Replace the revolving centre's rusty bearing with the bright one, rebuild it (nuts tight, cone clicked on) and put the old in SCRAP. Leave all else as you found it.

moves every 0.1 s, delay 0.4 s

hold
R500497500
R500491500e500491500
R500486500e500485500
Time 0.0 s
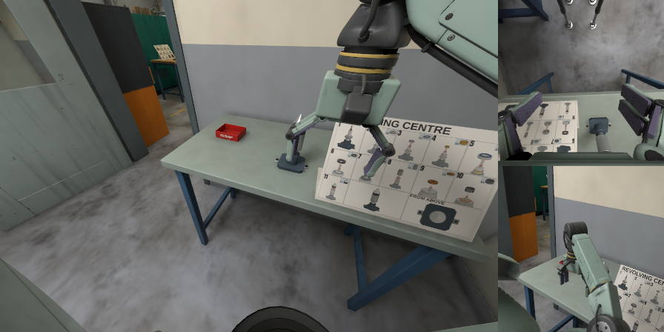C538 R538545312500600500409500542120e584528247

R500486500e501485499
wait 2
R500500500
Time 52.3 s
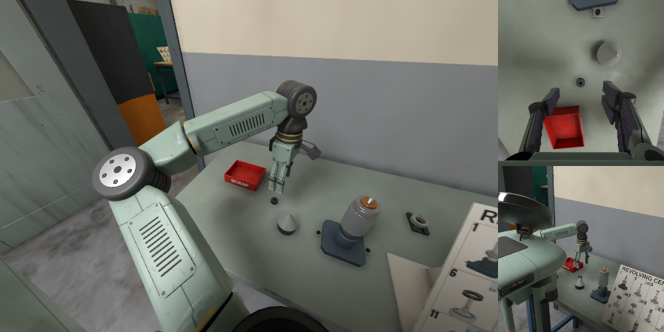C538 R528585346501600500443500418077e450550308

R539476468499518500500
R541482466500518500500
R541488465500517500500
R542494465499518500500e534487509
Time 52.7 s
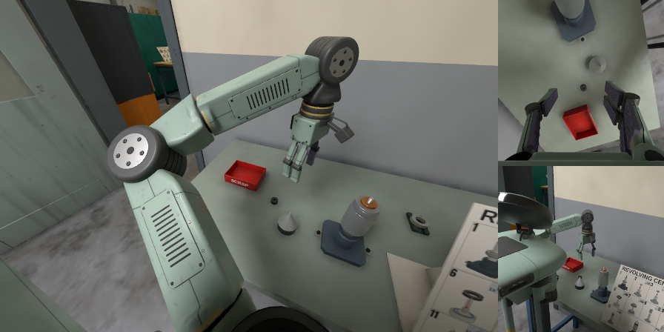C538 R539567337500600501424500435079e460541311

R540499467499518500500
R531508474500517499500
R521517482500517499500
R509527493499517499500
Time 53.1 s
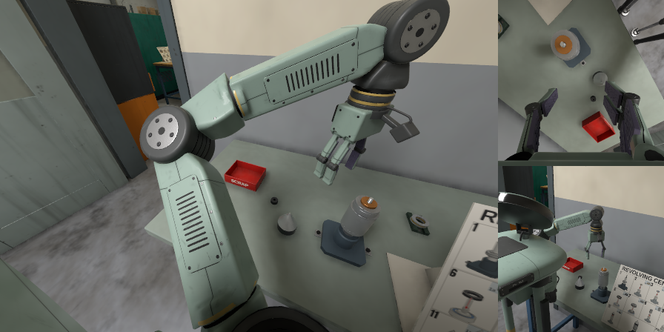C538 R555559323500600500410500456079e473535316

R503534498499518499500
R500536500500518500500
R500532500500516500500
R500525500500511500500
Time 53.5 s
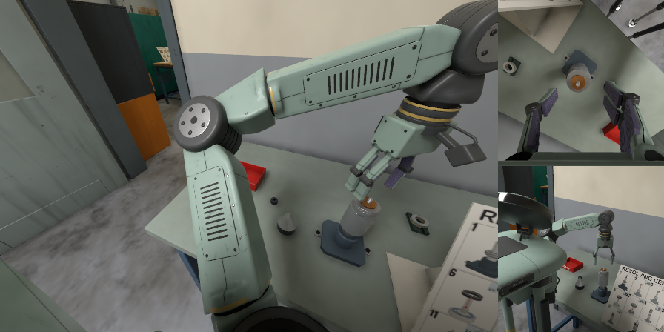C538 R567560313499600501403500477079e485533320

R500517501
R499509500
hold
hold
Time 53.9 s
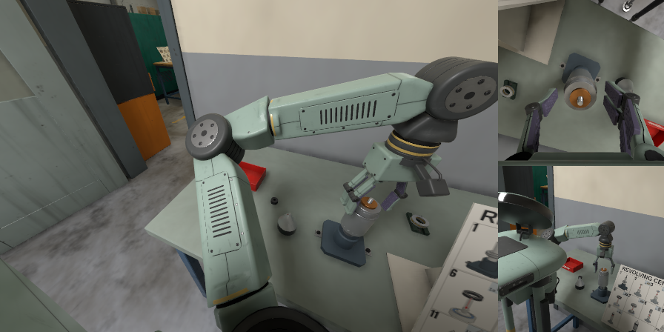C538 R569575311500600500400500506079e485544325

hold
R501500500500500500467
hold
R500500500
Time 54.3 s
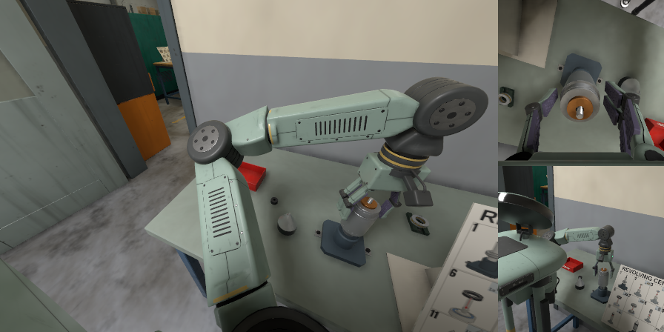C538 R569580311500600500400500509079e484547326

hold
hold
hold
hold
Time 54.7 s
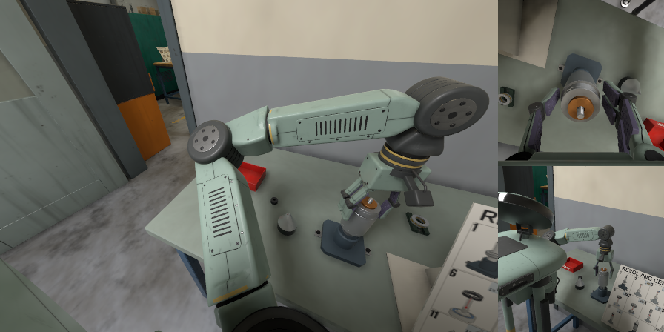C538 R569580311500600500400500509069e485547326

hold
R500498500
R500485501500502500500
R501470501500505500500
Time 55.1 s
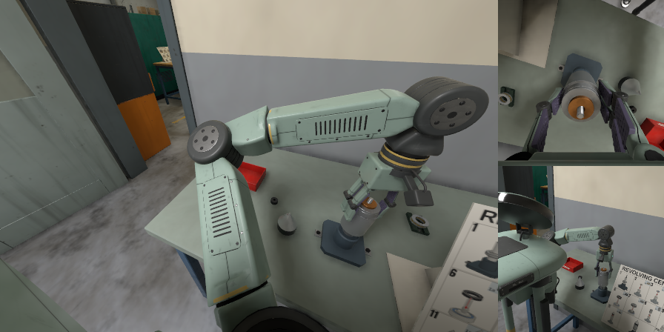C538 R569580311500600500400500509058e484547326

R501456500500506500500
R501452500500506500500
R500451500500506500500e511476491
R500452501501507500500e509476490
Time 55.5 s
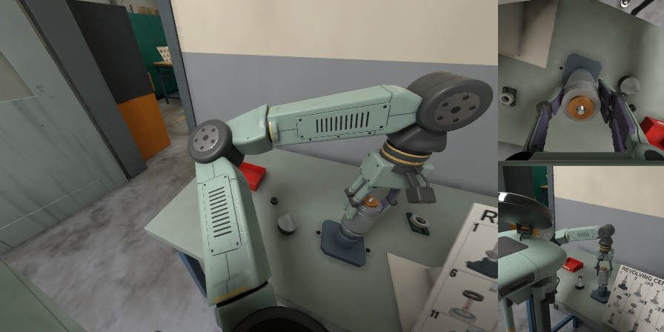C538 R569578311500600500401500510058e485546326

R501461507501507500500e506476488
R502473516500506500500e502479488
R504488532500506500500e501488493
R506497545500506499500e504497499
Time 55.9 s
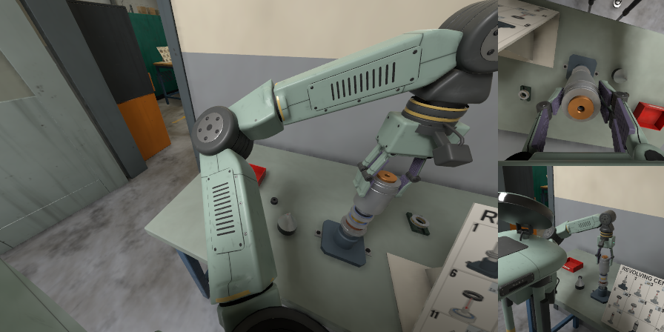C538 R569560311500600499402500519058e489538324

R507508550501506500500e507506505
R506516551501506500500e508513509
R505526545501506500500
R505534540501506500500
